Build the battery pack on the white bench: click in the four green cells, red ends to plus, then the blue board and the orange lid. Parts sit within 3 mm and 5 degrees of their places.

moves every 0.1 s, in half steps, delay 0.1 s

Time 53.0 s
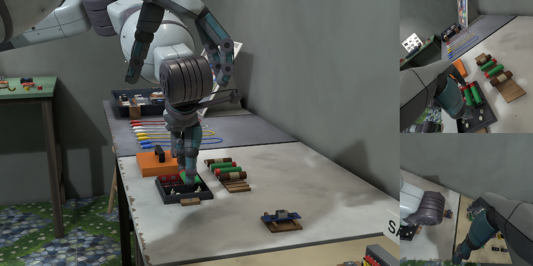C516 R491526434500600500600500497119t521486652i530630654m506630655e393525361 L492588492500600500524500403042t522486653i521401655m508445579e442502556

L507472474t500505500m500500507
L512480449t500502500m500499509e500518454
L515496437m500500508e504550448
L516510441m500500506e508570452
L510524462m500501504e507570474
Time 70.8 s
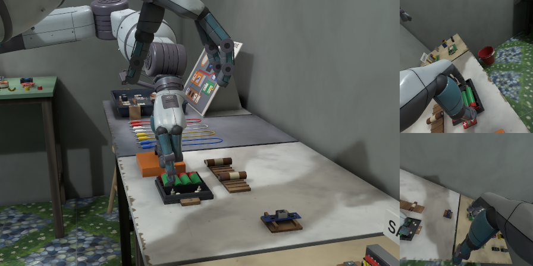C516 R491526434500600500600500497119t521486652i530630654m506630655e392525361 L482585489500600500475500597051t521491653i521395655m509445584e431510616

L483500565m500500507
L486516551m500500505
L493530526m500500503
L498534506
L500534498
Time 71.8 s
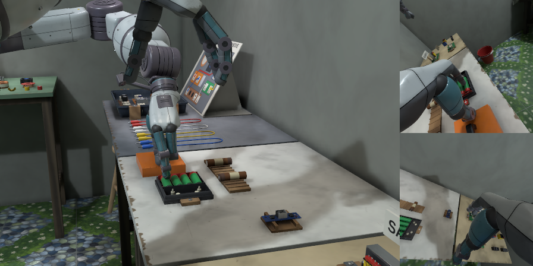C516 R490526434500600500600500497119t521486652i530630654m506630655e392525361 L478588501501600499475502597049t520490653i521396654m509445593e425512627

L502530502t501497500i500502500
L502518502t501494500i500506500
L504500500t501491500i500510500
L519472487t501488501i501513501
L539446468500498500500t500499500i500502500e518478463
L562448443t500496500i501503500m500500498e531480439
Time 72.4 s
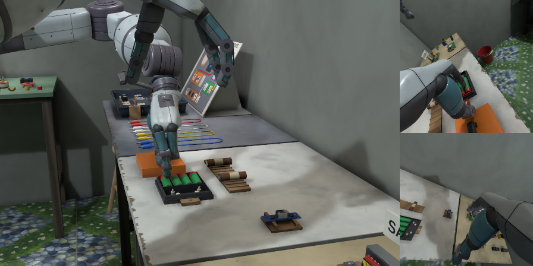C516 R491526434500600500600500497119t521486652i530630654m506630655e393525361 L480587500500600499475501597037t522482653i521404654m509445593e426512626

L579472427498496498500t500495499i500504499m500501496e543500418
L591496416496496498500t500498500i500504500m500500501e548516404
L595502416496496498500t500498500i500503500m500500502e544522402
L593502418496496498500i500500501e540524398
L591500418496496498500t500495500i500504500m500500498e534528396
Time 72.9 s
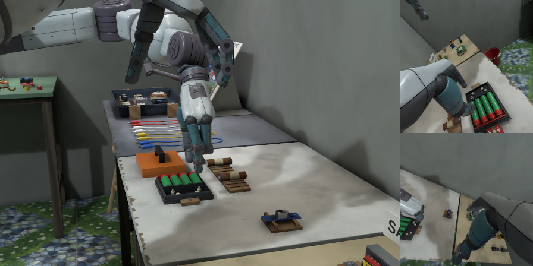C516 R491526434500600500600500497119t521486652i530630654m506630655e393525361 L499579482500600497473503596031t521478653i522408654m509446592e436512606

L591500416496496496500t500498500i500501500m500500501e531526387
L593502416496496496500t500498500i500503500m500500501e525532383
L593504416496494496500i500499500e519534377
L593504418496494496500e512534365
L585506424496496496500e502532364
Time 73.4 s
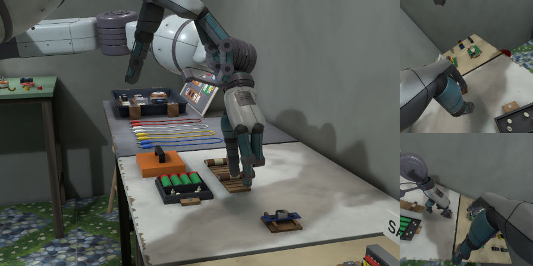C516 R491526434500600500600500497119t521486652i530630654m506630655e393525361 L522579461500600493470506595027t521475653i522410655m509446593e444520576

L575510433496496496500
L550522454
L525530475
L510524496
L504510502
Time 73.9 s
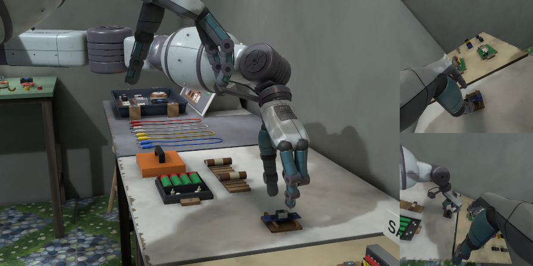C516 R491526434500600500600500497119t521486652i530630654m506630655e393525361 L537583446501600490468509594027t521475653i522409655m509446593e443528546

hold
hold
hold
hold
hold
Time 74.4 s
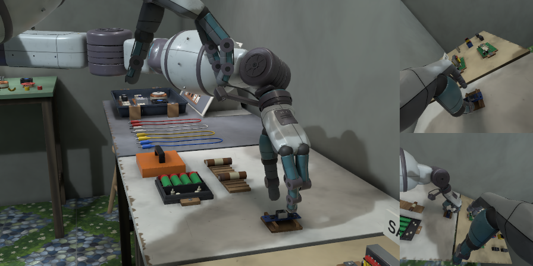C516 R491526434500600500600500497119t521486652i530630654m506630655e393525361 L538584446502600490468510594027t521475653i522409655m509446593e443529546

L500510500
L500522500t500496500i500504500
L500526500t500493500i501507500
L502518500t500490500i501510500
L500510500t500490500i501511500
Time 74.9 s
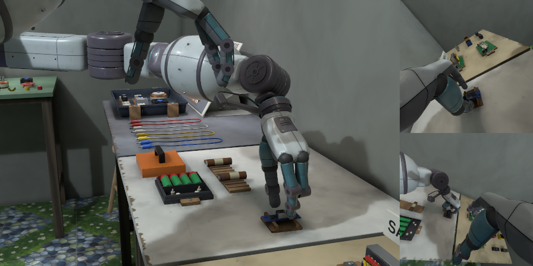C516 R491526434500600500600500497119t521486652i530630654m506630655e393525361 L538588447502600490468510594020t521470653i523414655m509446593e443531546

L500508500t500490500i501511500
L500504500t500491500i501510500
Lt500497500i501504500
Lt500497500i501503500
Lt500499499i500503499m500500499
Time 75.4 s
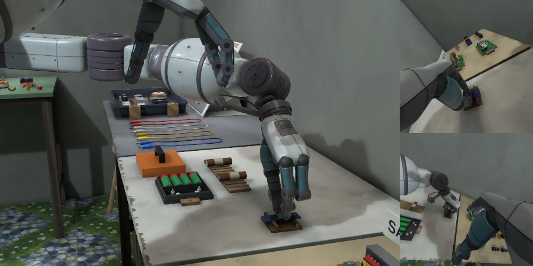C516 R491526434500600500600500497119t521486652i530630654m506630655e393525361 L538589447502600490468510594002t522459653i524426655m509446593e443532546

L498498500t500496498i500505498m500500496
L498484500
L494468504t501495499i501505499m500500496
L471462521502498500500m500500496e509458568
L442468541506498502500m500500496
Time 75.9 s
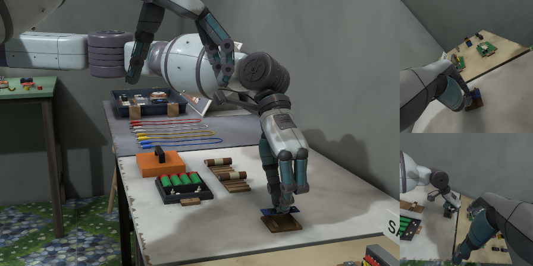C516 R491526434500600500600500497119t521486652i530630654m506630655e393525361 L537585447502600491468510594001t522458653i524428655m509446588e443531547

L418478560506498502500m500500496
L401490568508500504500e494444636
L391496575508500504500m500499497e488440631
L387498575510498506500e479436617
L389500575510498506500e474444605
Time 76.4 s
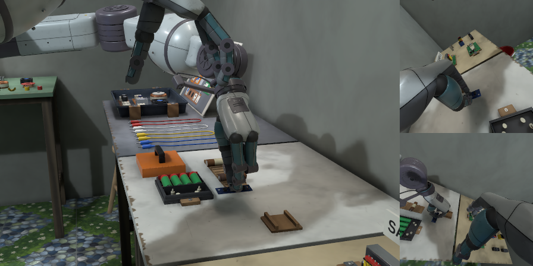C516 R491526434500600500600500498119t521486652i530630654m506630655e393525361 L514582463502600498466503594002t522458653i524428655m509445583e443516578

L393500573510500506500e472448591
L414508560508500506500e475462571
L447518536
L477524515
L494514504
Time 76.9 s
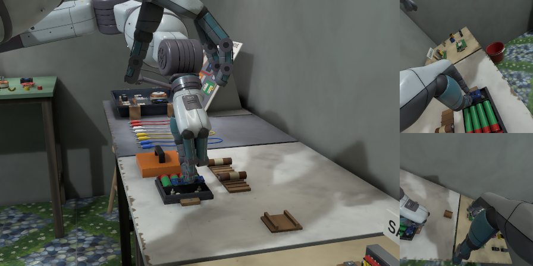C516 R491526434500600500600500497119t521486652i530630654m506630655e393526361 L494585478499600504464496593002t522458653i524428655m509444582e437505599

hold
hold
hold
hold
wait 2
L500502498500498500500
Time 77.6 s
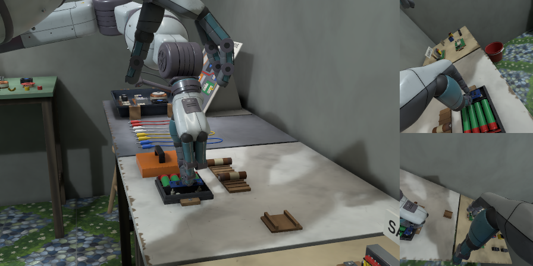C516 R491526434500600500600500497119t521486652i530630654m506630655e393526361 L494585478499600504465496593002t522458653i524428655m509444582e437506600

L500506498500496502500
L502510498500496502500
L504512500
L502512500
L500510500
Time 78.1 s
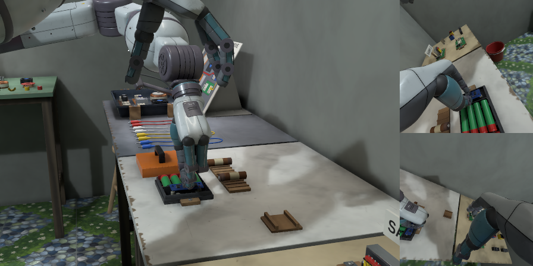C516 R491526434500600500600500497119t521486652i530630654m506630655e393526361 L494587478497600504463495593002t522458653i524428655m509444582e437506599

L498508500
hold
L500502500
hold
hold
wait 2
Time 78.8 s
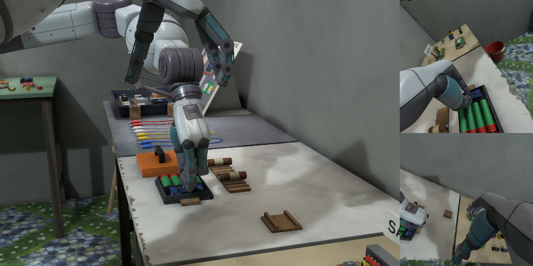C516 R491526434500600500600500497119t521486652i530630654m506630655e393526361 L494589478498600504463495593001t522458653i524428655m509444582e438507599

Lt500498499i500502499
L500498500t500501500i500501500
Li500499500
Lt500501500
Lt500501500i500499500
L500498500t500502500i500499500
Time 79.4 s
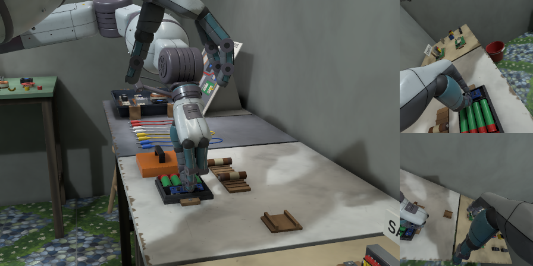C516 R491526434500600500600500497119t521486652i530630654m506630655e393526361 L494588478498600504463495593004t522459653i524426655m509444582e437507599

L500488500t500505500i499495500m500500501
L502478498t500508500i499491499m500500503
L507478480496498498500i499492500m500498505e501488488
L510488464492498496500t500503500m500501507e505496480
L509506468492500496500m500502505
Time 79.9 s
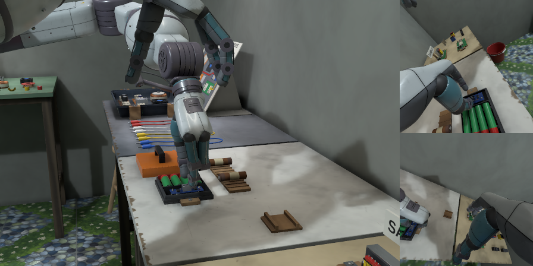C516 R491526434500600500600500497119t521486652i530630654m506630655e393525361 L495585475498600502462497592016t521467653i523418655m509444586e437506598

L505524486m500500503
L502530498m500500503
L500524500
L498522500
L500522502500500500500t500501501m500500501
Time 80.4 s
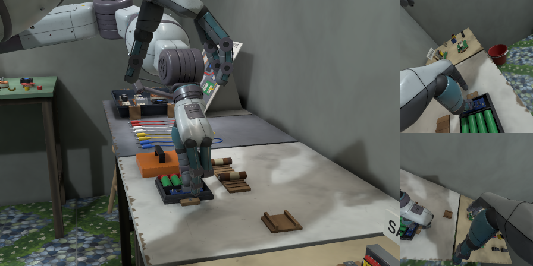C516 R491526435500600500600500497119t521486652i530630654m506630655e393525361 L495587472500600500462500593015t521467652i523417655m509445592e439508596

hold
hold
L502506502t501503501i499498500
L500486506t501508501i499494500e496494510
L493456522498502500500t501513501i499491500e487478531
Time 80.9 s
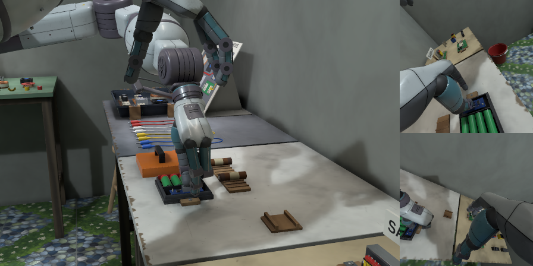C516 R491526434500600500600500497119t521486652i530630654m506630655e393525361 L495587472500600501462499593016t521467653i523416655m509445593e439508595

L482430549498504500500t500516500i499490499e474466557
L467440581498506500500t500511500i499490500e466474584
L458470606498508500500t500509500i500489500e456494606
L455494618500508500500t500509500i500489500e449510616
L457500620500510502500t500510500i500489500e445512610
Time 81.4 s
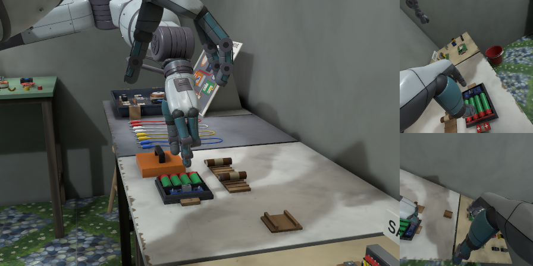C516 R491526434500600500600500497119t521486652i530630654m506630655e392525361 L489576490501600499466501594043t522485654i522399655m509445593e432502611

L453502620500510502500t500511500i500489500e439516609
L453500620500510502500t500511500i500490500e434516603
L455500616502508502500t500511500i500490500
L458504604502508502500t500509500i500491500
L471516571
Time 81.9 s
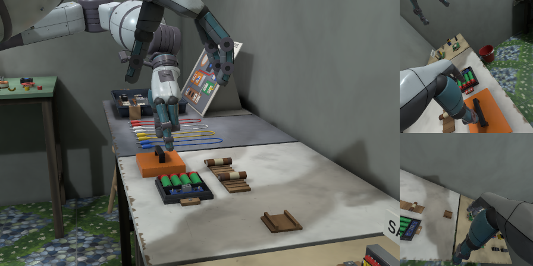C516 R491526434500600500600500497119t521486652i530630654m506630655e392525361 L477576519501600499474501596069t521503654i521381655m509445593e416506639

L488524537
L497520512502502502500
hold
hold
hold
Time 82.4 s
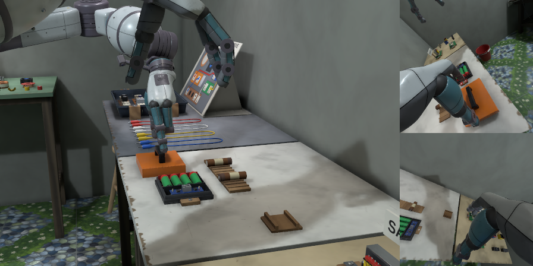C516 R491526434500600500600500497119t521486652i530630654m506630655e393525361 L474580527500600500476500597074t521506654i521378655m509445593e410510647

hold
hold
hold
L500516496t500498500i500503500
L500530496t500495500i500506500e506508496
L500536496t500492500i500508500e506508496
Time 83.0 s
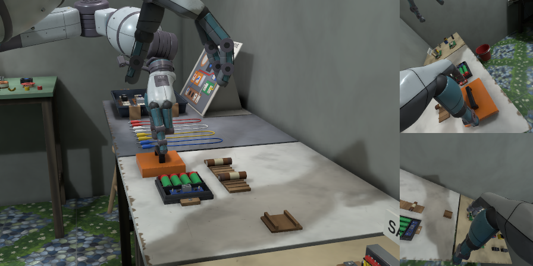C516 R491526434500600500600500497119t521486652i530630654m506630655e393525361 L474582526500600500476500597072t522505654i522380655m509445593e410510647

L500526498t500491499i500509499e502506500
L500518500t500491499i500510499e500506502
L500510500t500491500i500510500
Lt500490500i500510500
Lt500489500i500510500
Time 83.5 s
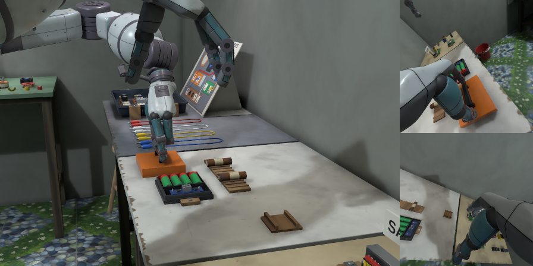C516 R491526434500600500600500498119t521486652i530630654m506630655e393526361 L474587526500600500476500597050t522491653i522396655m509445593e411512646

Lt500490500i500499500
Lt500493500i501510500m500500499
L500498500t501483499i502522498m500501496
L500486500t502474496i504533495
L502470496i504530495m500500496
